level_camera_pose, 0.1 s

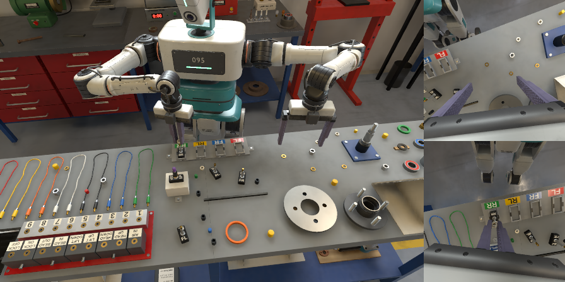R -148 703 669, 0 100 0, 97 0 -25, 15. L 292 655 606, 0 100 0, 100 0 -9, 128. Base. Camera 797, -2 73 68, 100 3 0
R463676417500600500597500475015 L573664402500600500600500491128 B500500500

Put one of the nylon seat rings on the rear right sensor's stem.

R463676417500600500597500475000
